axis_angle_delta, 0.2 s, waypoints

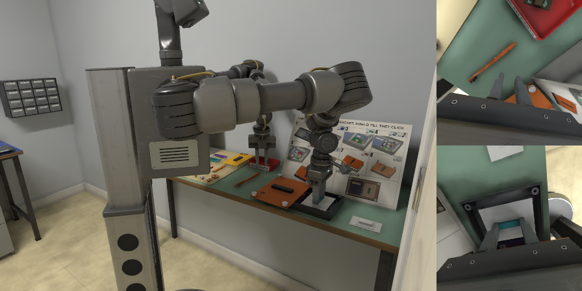R 518 -21 835, 0 0 -100, -73 -68 0, 43. L 385 231 882, 0 0 -100, 98 -20 0, 24. Base. Camera 83 -805 1299, 11 95 -30, 99 -13 -4

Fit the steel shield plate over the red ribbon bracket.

right position: 0.0 0.0 -1.4; gripper: 3.4
left position: 0.0 0.0 0.0; rotation: -0.23 -0.08 -0.97 0.6
base: 0.0 0.0 -0.1
